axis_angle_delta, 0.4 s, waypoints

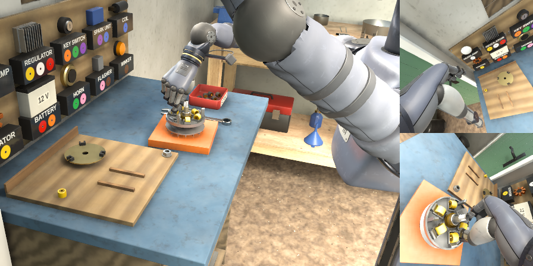R 547 -169 81, 20 -5 -98, 24 97 0, 2, tips 15 34 124, 16 58 125, 6 45 63, -10 43 56, -22 42 51. L 579 119 443, 0 0 -100, -100 -9 0, 96, tips 15 12 123, 21 -106 124, 4 -106 125, -13 -107 122, -28 -104 102. Base. Camera 331 877 570, 12 -88 -46, -98 -17 6

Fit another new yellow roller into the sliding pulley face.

right position: -0.1 -0.2 0.0; rotation: 0.00 0.00 -1.00 6.0; gripper: 0.0; thumb: 0.1 1.2 -0.4; index: 0.2 -1.1 -0.4; middle: 0.0 0.0 0.1; ring: 0.0 -0.1 0.0; little: 0.1 0.0 0.0
left position: 0.0 0.1 0.0; rotation: -0.03 0.00 -1.00 0.5
base: 0.0 0.0 0.0
